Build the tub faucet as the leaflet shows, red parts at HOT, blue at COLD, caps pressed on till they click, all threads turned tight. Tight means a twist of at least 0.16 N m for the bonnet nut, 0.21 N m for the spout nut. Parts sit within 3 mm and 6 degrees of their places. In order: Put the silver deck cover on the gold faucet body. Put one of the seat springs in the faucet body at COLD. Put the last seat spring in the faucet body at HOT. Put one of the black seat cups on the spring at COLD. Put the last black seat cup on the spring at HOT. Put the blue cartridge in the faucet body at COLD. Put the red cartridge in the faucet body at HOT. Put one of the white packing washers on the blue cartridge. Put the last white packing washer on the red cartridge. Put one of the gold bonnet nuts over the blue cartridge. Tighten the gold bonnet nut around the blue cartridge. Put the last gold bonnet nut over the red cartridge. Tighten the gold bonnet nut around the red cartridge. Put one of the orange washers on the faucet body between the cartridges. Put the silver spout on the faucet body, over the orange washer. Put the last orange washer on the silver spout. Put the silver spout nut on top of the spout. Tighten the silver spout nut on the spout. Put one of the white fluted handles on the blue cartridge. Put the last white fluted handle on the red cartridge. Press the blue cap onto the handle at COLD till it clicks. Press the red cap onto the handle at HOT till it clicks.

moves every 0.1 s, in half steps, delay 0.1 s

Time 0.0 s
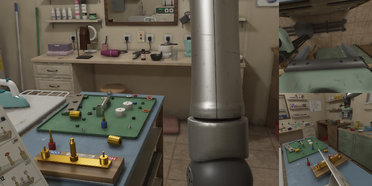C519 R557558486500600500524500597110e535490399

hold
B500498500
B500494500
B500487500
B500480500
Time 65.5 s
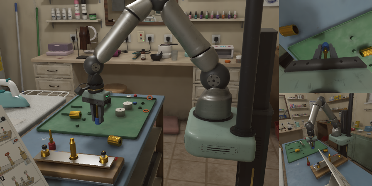C519 R454621526500600500414500552024e519503548

R451476411500502500500
R451478411498504500500
R452478413
R452478413500502500500
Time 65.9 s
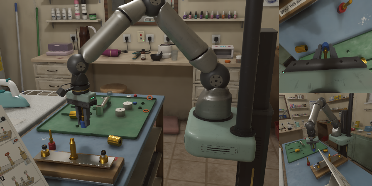C519 R444616506500600500416500554024e512508540

R451478411500504502500
R451478411500504502500
R452478413
R454480415500502500500
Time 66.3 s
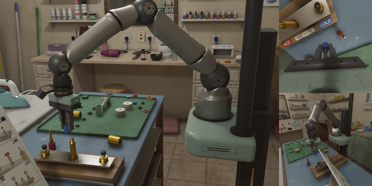C519 R433610487500600500417500556024e504516529

R459484422
R464490432500502500500
R472496449
R480500466
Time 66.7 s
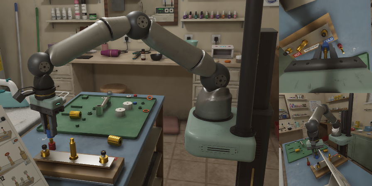C519 R424607470501600500418500557024e498527517

R488504481498500502500
R493508489
R497504494
hold
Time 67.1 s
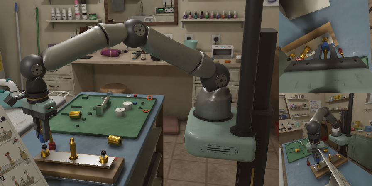C519 R421608464500600500418500557024e495532513

hold
hold
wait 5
R500514500
R500526502
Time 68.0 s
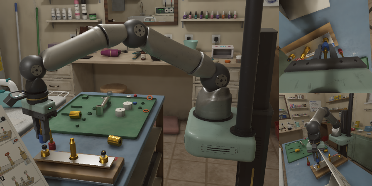C519 R421608464500600500418500557024e495532513

R500532502
R500528500
R500522500
R500516500
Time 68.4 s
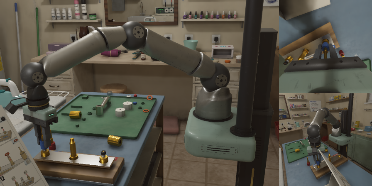C519 R421614464500600500418500557024e494534513

R500508500
hold
hold
R500500500500500500510
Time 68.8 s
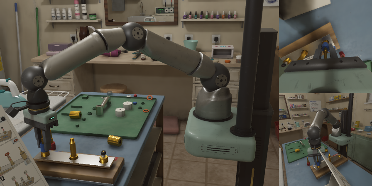C519 R421616464500600500418500557024e494535513

hold
hold
hold
R500492500
R500474500
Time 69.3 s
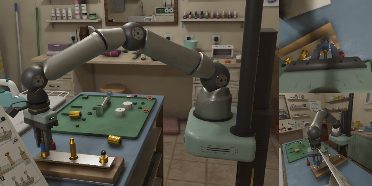C519 R421616464500600500418500557034e494535513

R500450500
R500428500
R500422500500500500505
R500428500
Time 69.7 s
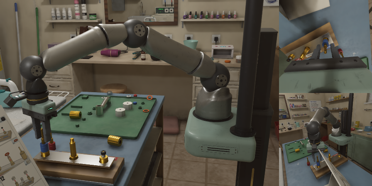C519 R421606464500600500418500557034e496531513

R499444506
R498466518
R494488533
R491510545
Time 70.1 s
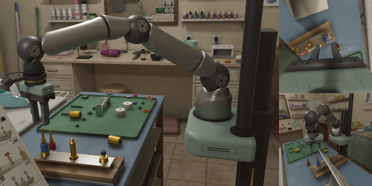C519 R421594466500600500418500557039e498528513

R491532559
R491548574e494494549
R489552576e492498549
R490550570e493500541
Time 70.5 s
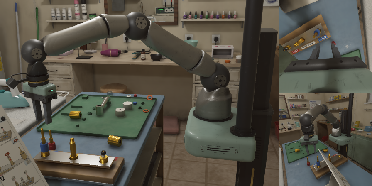C519 R418599479500600500418500557039e497526521

R493542557e494502531
R495530543e495504523
R495520527
R498512516
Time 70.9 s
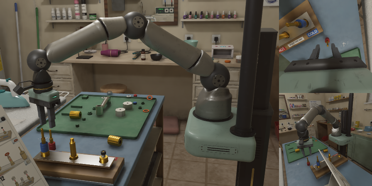C519 R417609492500600500418500557039e496527529

R499506508
hold
hold
hold
R500500500
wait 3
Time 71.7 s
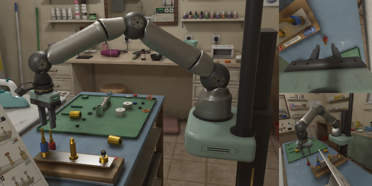C519 R416610494500600500418500557039e496527530

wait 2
R500514500
R502530502
R502550502
R502560502500502500500
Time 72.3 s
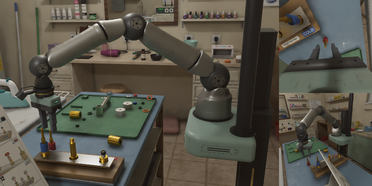C519 R416615494500600500418500557039e495528530

R502560500
R502554500
R500540500
R500528500
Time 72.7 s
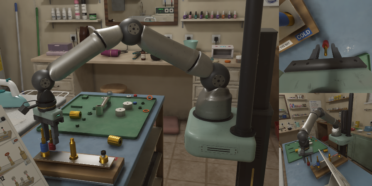C519 R417627494500600500418500558039e492532530

R500518500
R500512500
R500508500
R500506500
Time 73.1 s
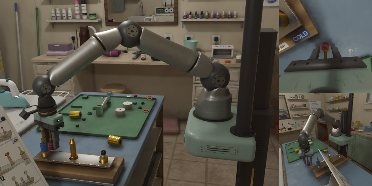C519 R417631494500600500418500558039e491534530

hold
hold
R500500500500500500479
hold
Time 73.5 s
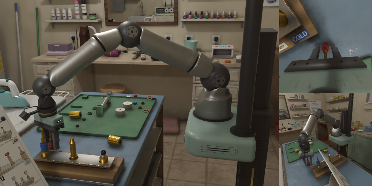C519 R417632494500600500418500558037e491535530

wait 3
R500500500500500500490
hold
hold
R502484500
R504468498
R518462486
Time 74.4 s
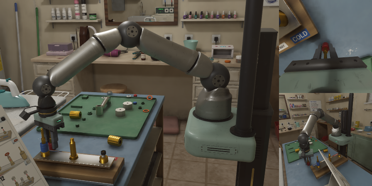C519 R417630494500600500418500558024e491534530

R535464472500498500500
R557464455
R572464443500498500500
R581464436502496498500
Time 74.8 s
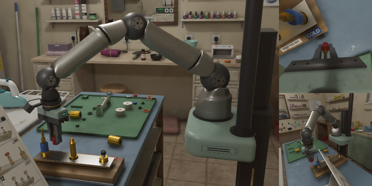C519 R424622488500600500418500557024e497526528

R583466434500496498500
R583468434500496500500
R585470436
R585470434500496498500
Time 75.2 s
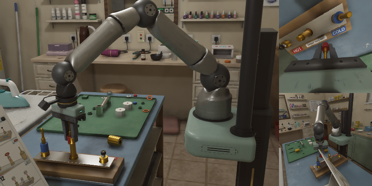C519 R442615474500600500416500555024e507514523

R581470434
R577474439500498498500
R570480445500498500500e528480485
R553486457500498500500
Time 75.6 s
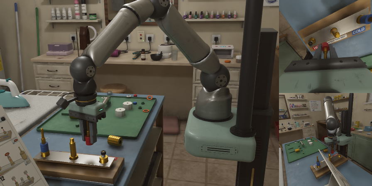C519 R461609460500600500415500553024e516507517

R537494470
R522502481
R513506490
R506506497
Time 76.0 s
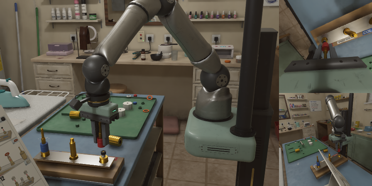C519 R469607453500600500415500552024e519505515

hold
hold
hold
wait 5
R500512500
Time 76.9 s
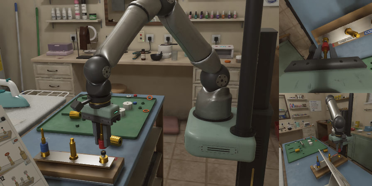C519 R470608453500600500415500552024e519505515

R500526500
R498532500
R498528500
R500522500
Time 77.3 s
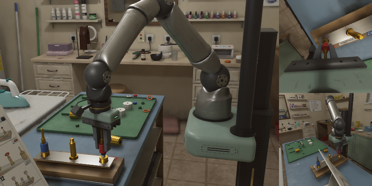C519 R470613453500600500415500552024e517507514

R502516500
R500508500
R500502500
hold
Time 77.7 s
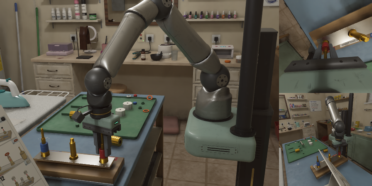C519 R470616453500600500415500552024e516508513

hold
R500500500500500500510
hold
hold
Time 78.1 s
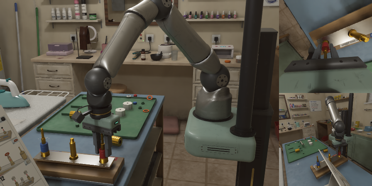C519 R470616453500600500415500552034e516508513

hold
R500490500
R500472500
R500450500
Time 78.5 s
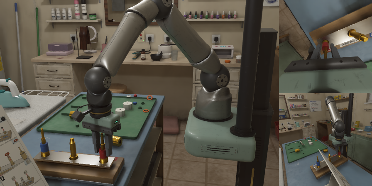C519 R470614453500600500415500552034e516508513

R500430500
R500426500
R500436500
R497454512
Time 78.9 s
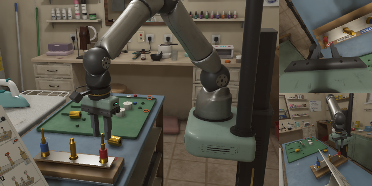C519 R470600453500600500415500552034e521503516

R496474533
R493490559500498500500
R489500582
R489508596498498500500
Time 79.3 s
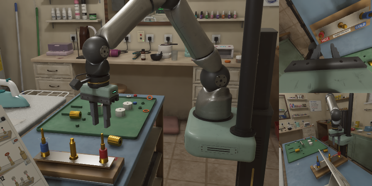C519 R469595462500600500414500552034e525500521

R488514602498498502500
R488516606498496502500
R488516606496496502500
R486514604496496502500
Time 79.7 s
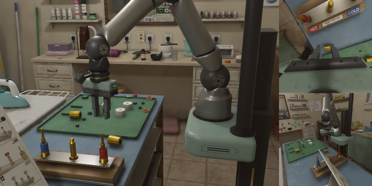C519 R466598485499600498413500550034e531495530

R486514604496494500500
R488516604496494500500
R488518604498496502500
R488516604498496502500
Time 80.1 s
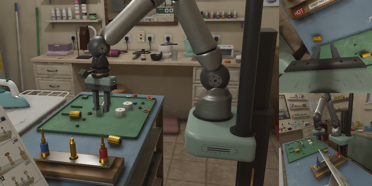C519 R463601508498600494411500546034e534494539

R488514606496496502500
R488516606496496502500
R488516604498494502500
R486516604498494502500
